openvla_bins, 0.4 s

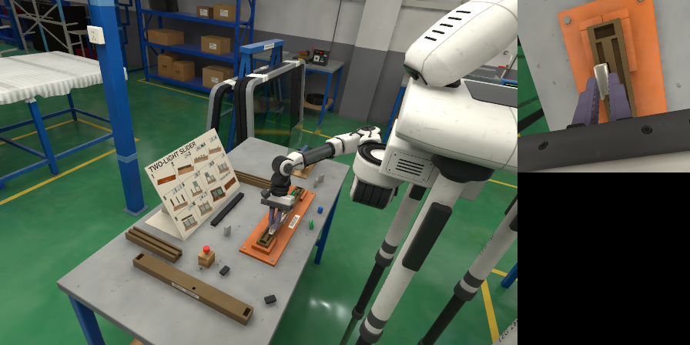R 55 193 1077, -14 97 21, -90 -21 39, 13. Base. Camera 804, 9 -85 -53

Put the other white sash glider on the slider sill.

128 131 129 126 127 125 0 128 128 128
